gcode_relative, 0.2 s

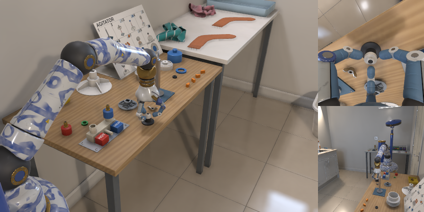R 478 -409 27, 0 -2 -100, 13 99 -2, 38, tips 0 -27 132, 23 13 133, -23 13 133. Base. Camera -594 -274 751, 84 -14 -53, -15 -99 2

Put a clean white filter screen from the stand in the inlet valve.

G91 G1 X-0.9 Y-0.1 Z-2.4 A0.0 B0.0 C0.0 S37.7
